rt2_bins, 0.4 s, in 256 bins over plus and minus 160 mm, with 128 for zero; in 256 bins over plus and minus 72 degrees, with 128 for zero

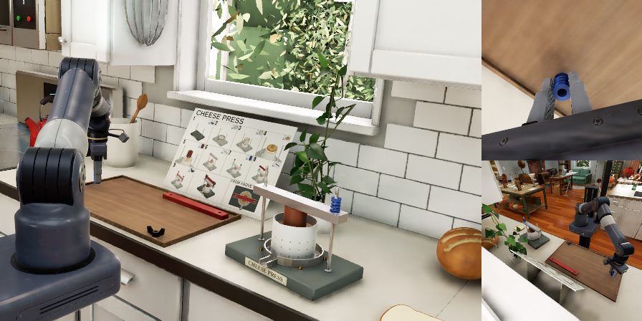R 510 458 46, 0 0 -100, -52 -86 0, 20. Base. Camera -503 -894 539, 77 59 -24, 62 -78 7

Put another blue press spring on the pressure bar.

0 128 65 158 128 128 129 255 128 128 128
